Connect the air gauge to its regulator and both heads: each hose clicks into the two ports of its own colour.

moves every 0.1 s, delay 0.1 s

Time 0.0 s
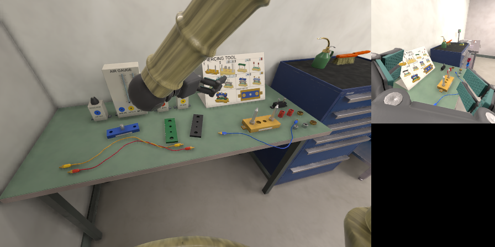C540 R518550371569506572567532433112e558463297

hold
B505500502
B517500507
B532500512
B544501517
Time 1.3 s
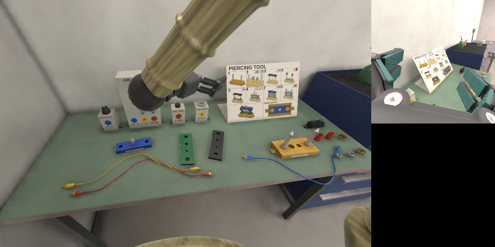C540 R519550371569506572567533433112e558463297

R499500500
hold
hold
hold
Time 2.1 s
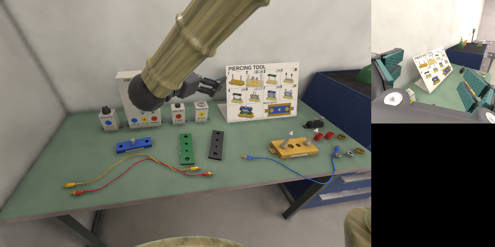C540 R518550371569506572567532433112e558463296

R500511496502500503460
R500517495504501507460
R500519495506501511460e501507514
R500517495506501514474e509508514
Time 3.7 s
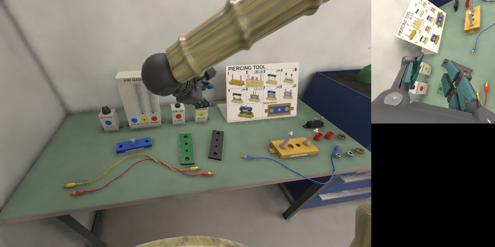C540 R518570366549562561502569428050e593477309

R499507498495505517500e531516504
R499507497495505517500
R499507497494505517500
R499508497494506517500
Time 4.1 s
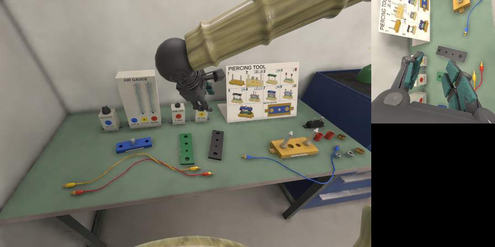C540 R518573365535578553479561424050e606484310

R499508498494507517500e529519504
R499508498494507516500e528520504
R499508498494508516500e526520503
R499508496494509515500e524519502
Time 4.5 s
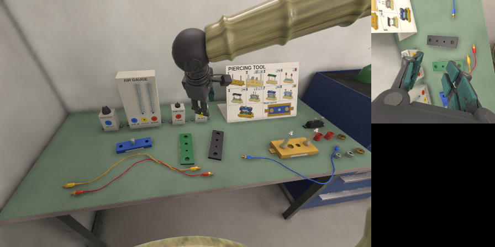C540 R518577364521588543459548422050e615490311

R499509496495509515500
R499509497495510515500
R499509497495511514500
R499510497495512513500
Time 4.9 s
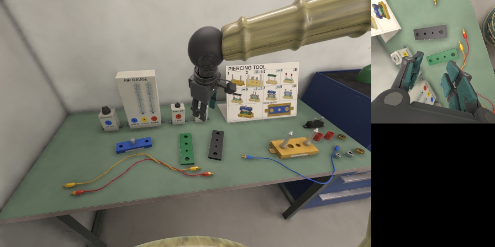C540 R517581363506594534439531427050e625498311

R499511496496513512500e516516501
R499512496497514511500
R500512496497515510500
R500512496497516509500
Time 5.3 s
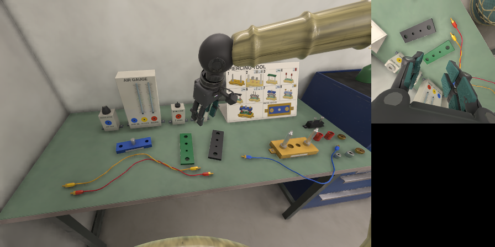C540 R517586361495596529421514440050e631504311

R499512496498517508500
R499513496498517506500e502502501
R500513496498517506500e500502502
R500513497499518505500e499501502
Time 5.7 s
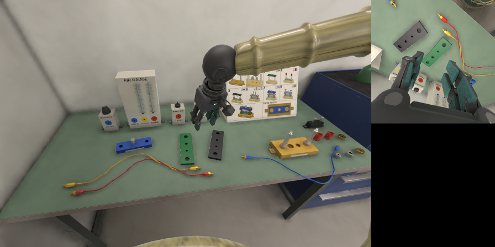C540 R517592359491596527406501466050e633506311

R500513496499518505500e498499502
R499513496498517505500e498499502
R499512496498517505500e497499502
R500513496498518505500
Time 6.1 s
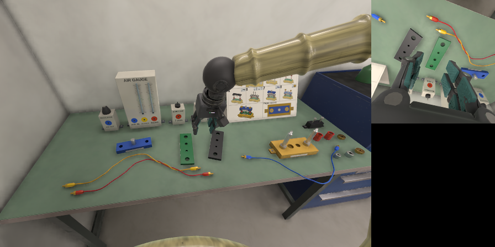C540 R517598358491596528401493492050e632505312

R500513496498518505500
R500513496498517505500
R500513496498517504500e496500504
R500513496497518504500e495500505
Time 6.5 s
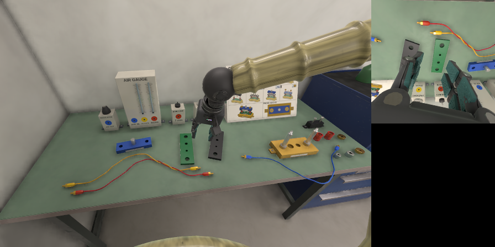C540 R517604356492596527403486520050e630505314

R500513496496518504500e494499505
R500513496496518503500e492498506
R500513495496518502500e491498507
R499512495496517502500e490498507
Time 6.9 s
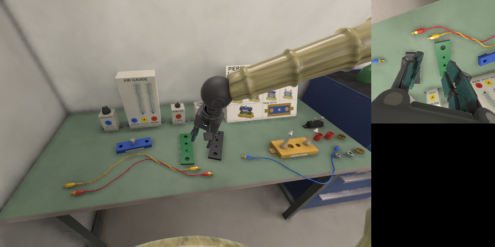C540 R517609355493597524411483543050e628504315

R500512495495517501500e490498507
R500513495495518501500e489498507
R500513495495518501500e489498507
R500512495496518500500e488497507
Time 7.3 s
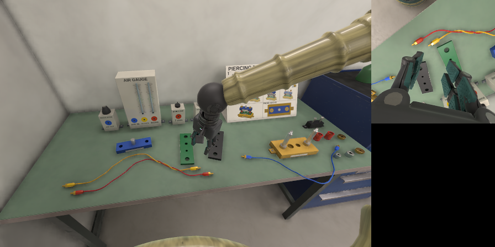C540 R517616352497598518429486569050e622503319

R500512495496518500500e488497507
R500512494497518500500e488497507
R500511494497518500500e489497506
R500512493498518500500e489497505
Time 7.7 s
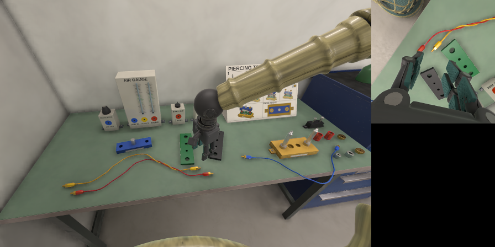C540 R517621350501599513451490587050e617502322

R500512493498519501500e489497505
R500512492499518501500e490497505
R500512491500517501500
R500510492500512501500
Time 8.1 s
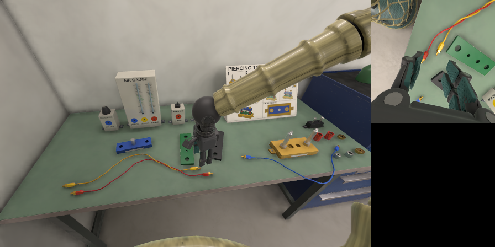C540 R518627346503599511477490597050e612500324

R500506494500507501500
R499505493500504500500e482484496
R497506491499504500500e455459485
R498504493500505500500e436444473
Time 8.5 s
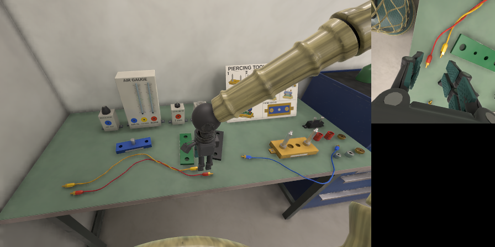C540 R517630344503599510485491598050e607497324

R500502494501504500500e441453472
R501502492501503500500e457470480
R503503495e476486490
R502502498e492495497
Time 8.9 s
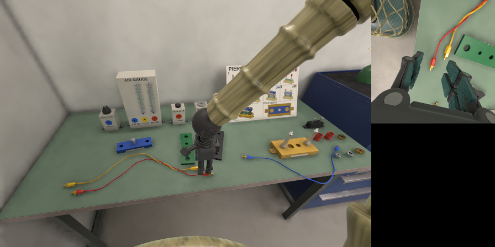C540 R518631341503599511491490599050e584478314

Re499500500
hold
R499500500500500500476
R500503501
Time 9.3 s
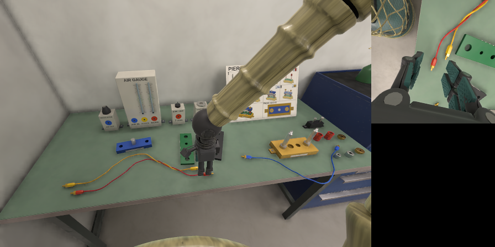C540 R518631341503599511491490599050e582477313

R500509502499500500500e488501505
R499519504497500499500e472502511
R499528507495500498500e459506519
R499531509495500498500e455509521
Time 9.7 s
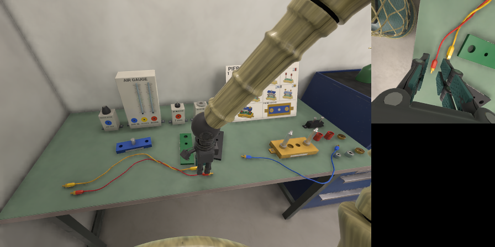C540 R518639343505600506491494599026e571478319

R500530508495500498500e457511520
R500523506497500499500e465509514
R500514504499500499500e476505507
R500506501e486502502
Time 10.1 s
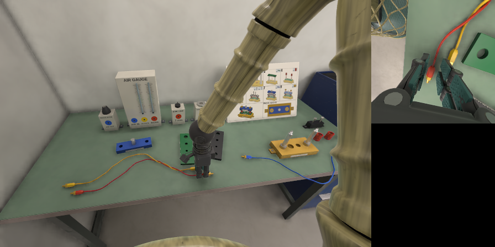C540 R518649345507600501491500600026e558481324

R500502500500500500500e494500500
Re498499499
hold
hold
Re496499499
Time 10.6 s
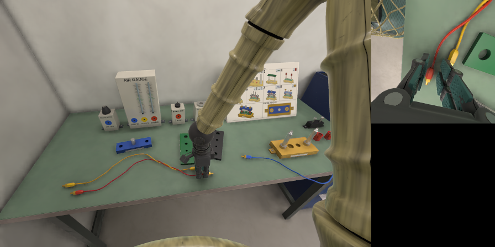C540 R518650345507600501491500600026e555482325

R500502499e490499499
R500505499e485500500
R499507500e481501501
R499507500e482501500
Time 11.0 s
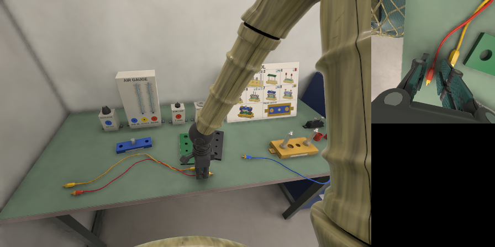C540 R518652345507600501491500600026e549482325

R500505500e485501499
Re491500499
hold
hold
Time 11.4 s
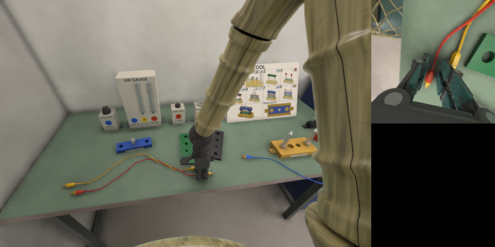C540 R517653345506600501491500600026e545482325

R500502500500500499490
R500502500500500499490
R500502500500500500490
R500502500500500500492
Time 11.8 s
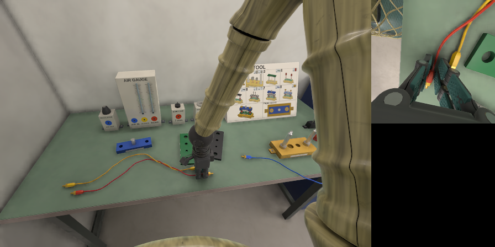C540 R518653345507600501491500600016e545482324

R500502500500500500492
R500502500500500500492
hold
hold
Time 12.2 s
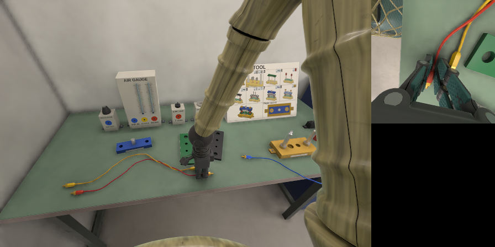C540 R518653345507600501491500600015e544482324

R499496501e502498497
R497488503500499500500e506493491
R493475506500496500500e521488487
R489466509500493501500e534486485
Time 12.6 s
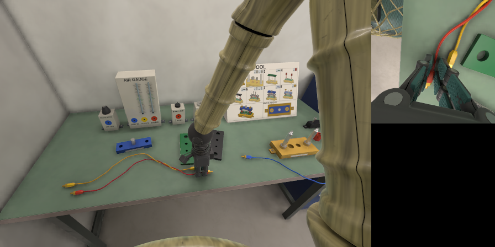C540 R517649346507600501489500599015e545480322

R488466513503489503500e532487484
R486473514506486505500e523489484
R485479514509485506500
R484483514511486506500
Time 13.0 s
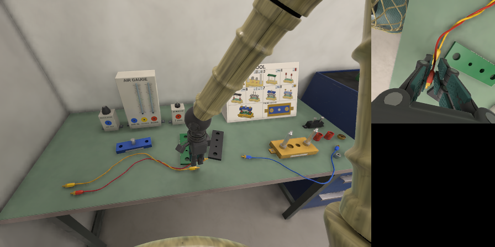C540 R511636352501600508472492596014e557474315

R483486515511486506500
R482488517511486505500
R480490520510485502500e477494489
R477492522508484500500e486500499
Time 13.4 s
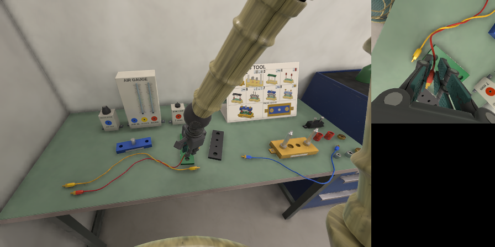C540 R503630359490597524453475585014e551469307

R475496523505483498500
R474499525504482497500
R474500525503482497500
R474500524503482497500e512518526
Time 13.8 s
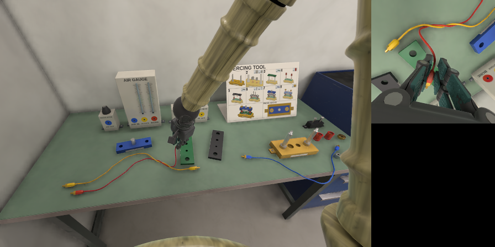C540 R491628371487595528429471565014e552474315

R474499524504482496500e508518525
R474500524504483496500
R474500524504483497500
R474501524503482497500
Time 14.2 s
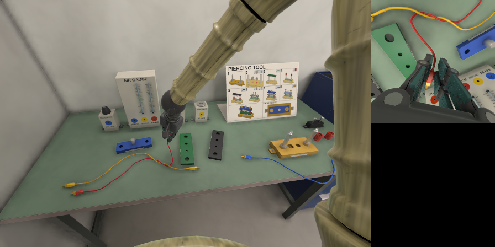C540 R481628380486595529415473545014e555480323

R474501525502482497500e510526528
R475503526501482497500e512531530
R476505526500482498500e514536532
R478508525498482498500
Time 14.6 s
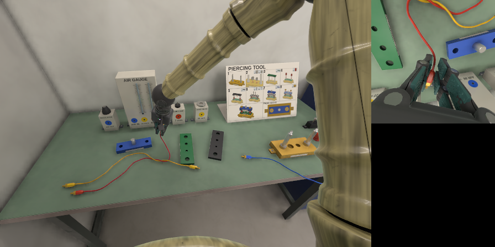C540 R470629392483595526404478519014e558492335

R480512525498482498500
R483516525499482498500
R486519524500485499500
R490521522501490499500e496530518
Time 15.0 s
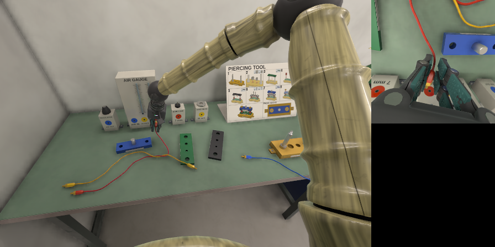C540 R462635403481597518402482494014e562510349

R494517515502495499500
R497511509501498500500
R499504503
R500501500
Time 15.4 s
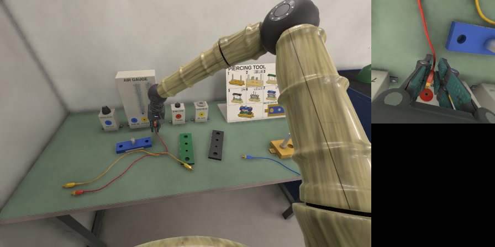C540 R460642409480597517402483486014e560519355

hold
hold
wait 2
R498497503498499499500
R496495507495498499500
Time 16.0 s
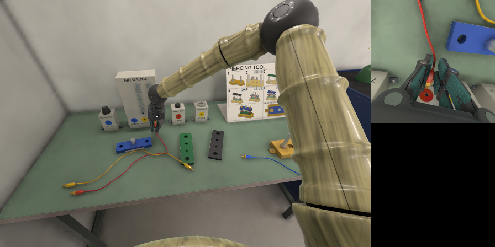C540 R460642409480596517402483486014e560519355

R496495509493498499500
R496496508494499499500
R497498507497499500500
R498499506
